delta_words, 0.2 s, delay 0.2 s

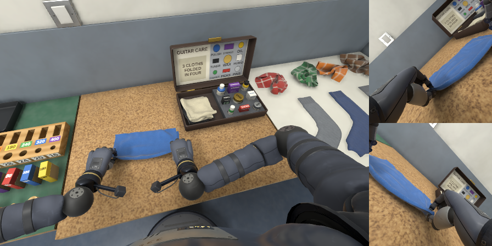R -32 601 290, -6 89 45, -25 -45 86, 0, tips 15 41 122, 16 56 124, 7 45 63, -10 43 56, -22 42 51. L -276 601 258, -6 89 45, -2 44 -90, 0, tips 16 -41 123, 17 -55 124, 7 -45 63, -10 -43 56, -22 -42 51. Base. Head -8 55. Camera 626, 0 82 58, 100 0 0

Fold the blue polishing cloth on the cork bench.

R right 2 up 2 near 6t501509496i502489495m500500503r500498504l501499502 L up 1 near 6 tipaway 0t500499499i500503499m500502505r500503506l501502505 E499500
